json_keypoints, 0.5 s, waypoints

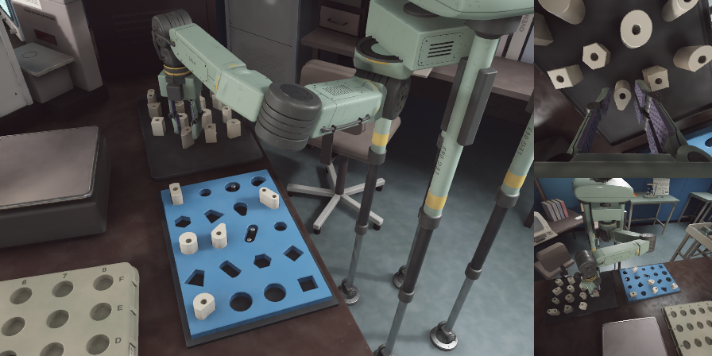R 655 -147 51, 0 -1 -100, -87 50 0, 37. Base. Camera 753 801 659, -23 -73 -64, -95 31 0
{"arm": {"points": [655.8, -146.0, 170.6, 680.2, -161.2, 50.6, 630.5, -132.6, 50.6]}, "base": [0.0, 0.0, 0.000]}

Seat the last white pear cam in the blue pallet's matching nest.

{"arm": {"points": [655.6, -145.9, 169.3, 672.8, -157.0, 49.3, 637.8, -136.8, 49.3]}, "base": [0.0, -0.1, 0.000]}
